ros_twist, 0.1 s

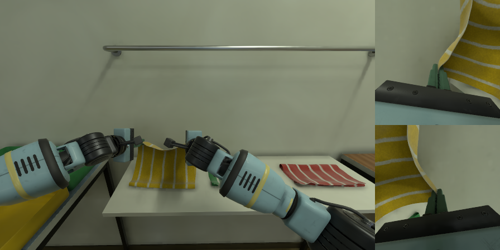R 758 -3 128, 91 17 -37, 38 -1 92, 2. L 771 190 129, 88 -29 -38, -39 1 -92, 2. Base. Head 0 22. Camera 246 0 415, 93 0 -37, 0 -100 0

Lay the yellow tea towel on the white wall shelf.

right_twist: {linear: {x: 0.095, y: -0.014, z: -0.036}, angular: {x: -0.01, y: 0.05, z: 0.00}}
right_gripper: {position: 0.000}
left_twist: {linear: {x: 0.086, y: -0.005, z: -0.044}, angular: {x: -0.01, y: 0.12, z: 0.00}}
left_gripper: {position: 0.000}
cmd_vel: {linear: {x: 0.000, y: 0.000}, angular: {z: 0.00}}
head: {pan: 0.00, tilt: 0.00}
